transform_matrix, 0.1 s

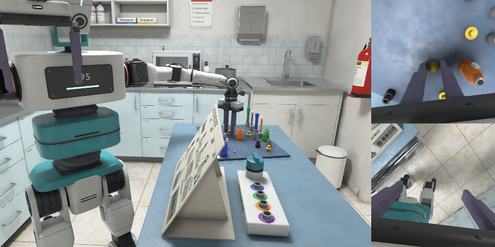R 345 -140 405, 0 0 -100, 0 -100 0, 128. L 97 750 38, 0 0 -100, 99 14 0, 30. Base. Camera 1002 -264 495, -75 59 -30, 62 79 1
right matrix: 1.000 0.000 0.000 0.345 0.000 -1.000 0.000 -0.140 0.000 0.000 -1.000 0.405; gripper: 0.128
left matrix: -0.136 0.991 0.004 0.097 0.991 0.136 0.004 0.750 0.004 0.004 -1.000 0.038; gripper: 0.030
base: 0.000 0.000 0.000

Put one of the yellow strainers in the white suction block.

left matrix: -0.136 0.991 0.004 0.097 0.991 0.136 0.005 0.750 0.004 0.005 -1.000 0.038; gripper: 0.000
